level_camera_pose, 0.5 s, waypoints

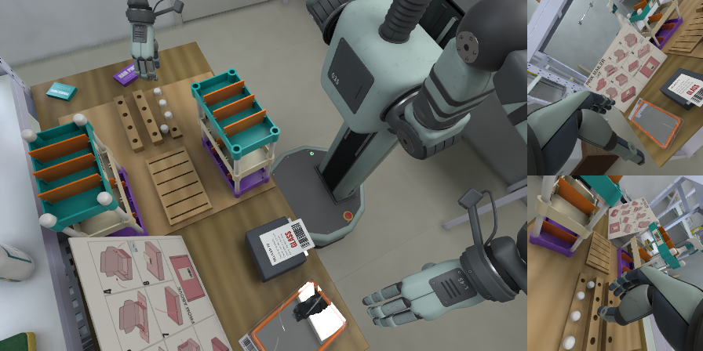R -241 604 593, 2 100 0, -5 0 -100, 31, tips 13 18 105, 18 61 105, 3 61 105, -11 62 102. L 239 458 39, 0 100 0, 91 0 41, 81, tips 13 10 103, 18 -89 104, 3 -89 105, -11 -90 102. Base. Camera 1576, 7 90 44, 100 -8 0
R440651398502600500495500400031t500500500i500500500m500500500r500500500 L560614260500600500591500541081t500500500i500500500m500500500r500500500 B500500500

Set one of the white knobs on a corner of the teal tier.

R438680400501600500495500400031 L560615260
